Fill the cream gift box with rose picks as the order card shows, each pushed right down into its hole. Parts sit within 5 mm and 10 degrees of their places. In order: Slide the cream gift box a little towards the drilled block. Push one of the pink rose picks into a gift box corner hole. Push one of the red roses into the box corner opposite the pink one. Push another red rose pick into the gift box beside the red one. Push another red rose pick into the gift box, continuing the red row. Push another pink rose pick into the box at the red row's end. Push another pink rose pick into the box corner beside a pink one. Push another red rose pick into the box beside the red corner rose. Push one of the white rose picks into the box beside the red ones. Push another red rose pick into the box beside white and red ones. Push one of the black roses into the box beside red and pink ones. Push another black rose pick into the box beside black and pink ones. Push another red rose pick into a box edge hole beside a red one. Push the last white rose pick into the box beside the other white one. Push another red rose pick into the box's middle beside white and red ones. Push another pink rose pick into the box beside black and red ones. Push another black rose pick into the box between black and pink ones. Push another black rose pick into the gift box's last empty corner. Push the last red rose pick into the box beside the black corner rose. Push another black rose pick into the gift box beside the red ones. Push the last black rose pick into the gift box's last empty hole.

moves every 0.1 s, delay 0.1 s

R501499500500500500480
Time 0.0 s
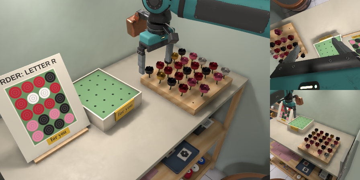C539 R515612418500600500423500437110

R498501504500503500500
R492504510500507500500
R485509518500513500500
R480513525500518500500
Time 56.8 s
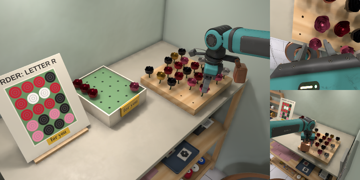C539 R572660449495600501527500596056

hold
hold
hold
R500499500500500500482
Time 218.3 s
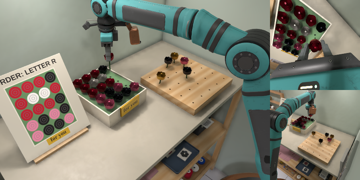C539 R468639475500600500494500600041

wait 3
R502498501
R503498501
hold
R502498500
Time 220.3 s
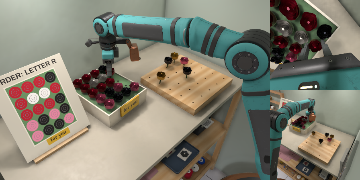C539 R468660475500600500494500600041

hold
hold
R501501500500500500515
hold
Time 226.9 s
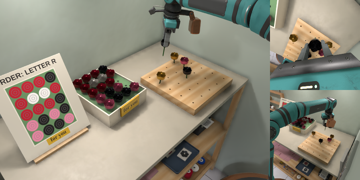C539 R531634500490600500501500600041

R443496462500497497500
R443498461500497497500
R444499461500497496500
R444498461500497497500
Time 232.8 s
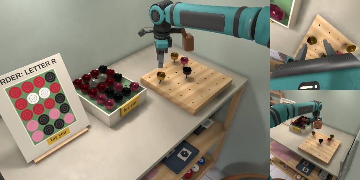C539 R532647477502600500499500600056

R568500514500502498500
R565506513500502498500
R558512512
R542518508
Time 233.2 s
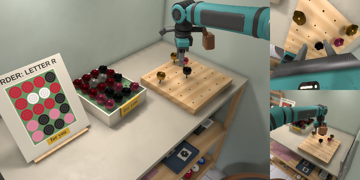C539 R554648481504600500501500600056

R525521505
R511515502
hold
R501501499
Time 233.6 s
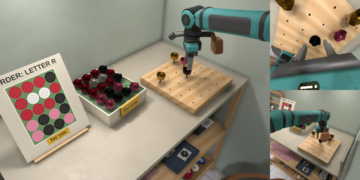C539 R560654483504600500502500600056

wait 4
R500499498
R499499498
hold
hold
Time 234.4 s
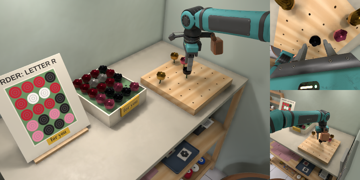C539 R560654482505600500502500600056

hold
R501504499
R501509500
R501516500
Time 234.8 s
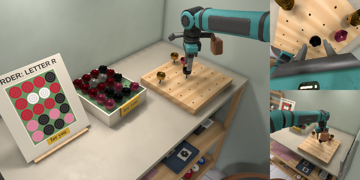C539 R560656482505600500502500600056

R500519500
R500516499
R500511499
hold
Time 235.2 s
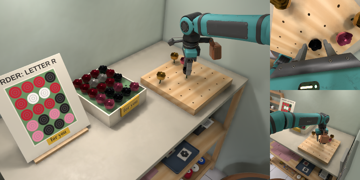C539 R560661483505600500502500600056

hold
hold
R500499499500500500482
hold
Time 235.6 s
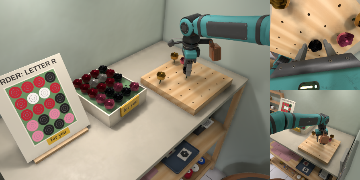C539 R560662483505600500502500600041

hold
hold
R501499499500500500496
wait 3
R500490499
R500478499
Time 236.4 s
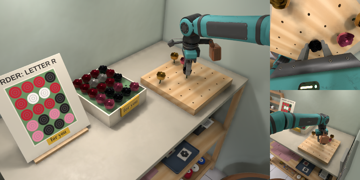C539 R560662483505600500502500600041

R499459499
R498446498
R490437495
R479438492
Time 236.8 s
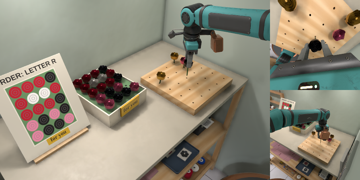C539 R559646482505600500502500600041

R463450486500499501500
R450465482500498501500
R440481478500497502500
R435491476500497502500
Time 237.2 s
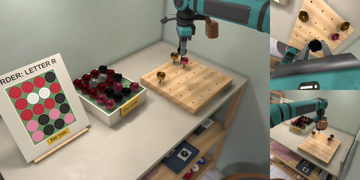C539 R547633478504600500500500600041

R433497475499497502500
R433499475499498502500
R433499475499498502500
R434499476500497503500
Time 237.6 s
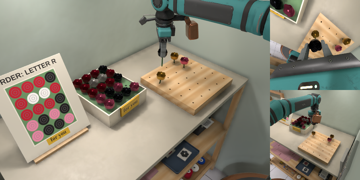C539 R521631470503600500497500600041

R434499476
R434500476500497502500
R437506477
R443512479
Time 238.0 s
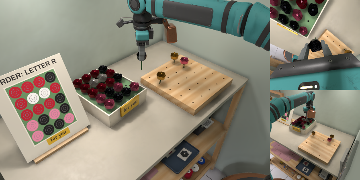C539 R499631462501600500494500600041

R460518485
R476520491
R491515496
R498508498500500501500
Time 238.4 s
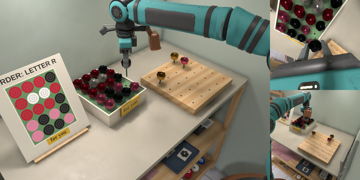C539 R488637458501600500494500600041

hold
hold
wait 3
R502498501
hold
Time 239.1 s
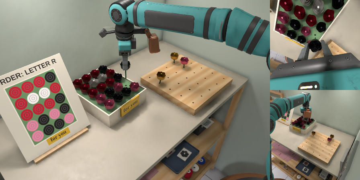C539 R487639458500600500494500600041

R502498501
hold
hold
R501507500
R500515499
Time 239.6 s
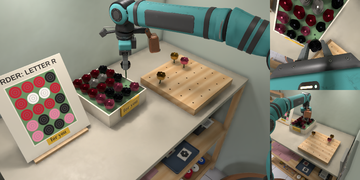C539 R487639459500600500494500600041

R500522499
R500525499
R502527500
R502530500
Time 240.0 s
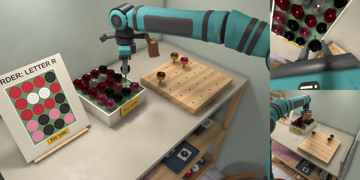C539 R487646458500600500494500600041

R502531501
R502532501
R502527501
R502520501
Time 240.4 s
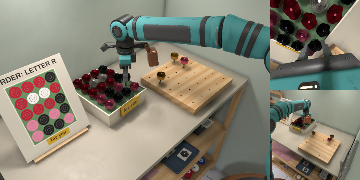C539 R487657459500600500494500600041

R502510500
R502504500
hold
hold
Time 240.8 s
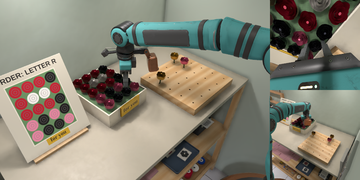C539 R487661459500600500494500600041

R502501500500500500515
hold
hold
hold
hold
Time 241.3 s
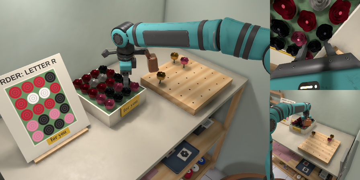C539 R488662459500600500494500600056

hold
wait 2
R501490500
R501480500
R501464501
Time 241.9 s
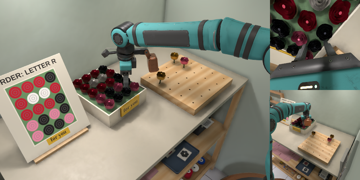C539 R487660459500600500494500600056

R501452502
R500442507
R499439513
R497441523
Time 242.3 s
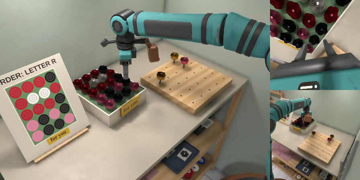C539 R487644460500600500494500600056

R495446532
R494454541
R493463545
R494473540
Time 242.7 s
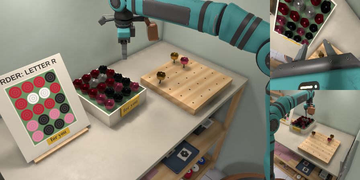C539 R486627471500600500494500600056

R496481530
R498489517
hold
hold
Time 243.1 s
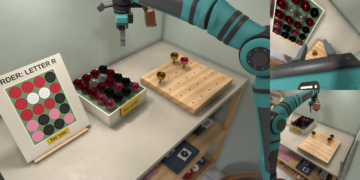C539 R484621481500600500494500600056

hold
hold
hold
hold
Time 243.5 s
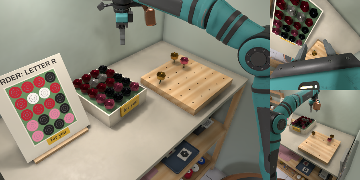C539 R484621481500600500494500600056

hold
hold
hold
hold
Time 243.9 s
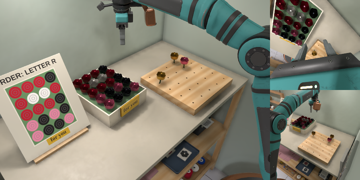C539 R484621481500600500494500600056

done
